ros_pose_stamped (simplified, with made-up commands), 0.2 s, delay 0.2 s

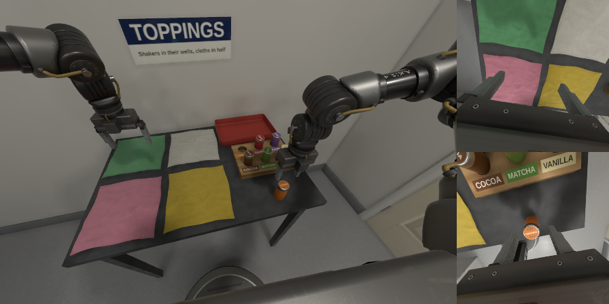R 412 -266 126, 0 0 -100, 7 -100 0, 62. L 574 267 205, 0 0 -100, 0 -100 0, 110. Base. Head -9 46. Camera 129 -12 569, 69 -11 -72, -15 -99 0
right_pose: {position: {x: 0.4121, y: -0.2657, z: 0.1261}, orientation: {x: -0.999, y: -0.035, z: -0.001, w: 0.002}}
right_gripper: {position: 0.0623}
left_pose: {position: {x: 0.5738, y: 0.2674, z: 0.2054}, orientation: {x: -1.000, y: 0.000, z: 0.000, w: 0.000}}
left_gripper: {position: 0.1100}
base: {forward: 0.0000, left: 0.0000, turn_left: 0.000}
head: {pan: -0.151, tilt: 0.800}

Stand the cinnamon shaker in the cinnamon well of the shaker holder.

right_pose: {position: {x: 0.3993, y: -0.2596, z: 0.1083}, orientation: {x: -0.999, y: -0.035, z: 0.002, w: 0.004}}
left_pose: {position: {x: 0.5743, y: 0.2673, z: 0.2052}, orientation: {x: -1.000, y: 0.000, z: 0.000, w: 0.000}}
